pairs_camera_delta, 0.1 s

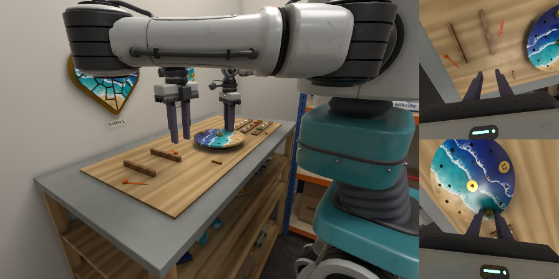R 90 -54 944, 2 94 35, -34 -32 88, 34. L -91 -7 642, 2 94 35, 68 -27 68, 37. Base. Camera 334, -2 -94 -35

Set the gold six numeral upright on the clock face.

R: position x=+0 y=-10 z=-3 | L: position x=+0 y=+0 z=+0 | base forward=+0 left=+0 turn_left=+0.0
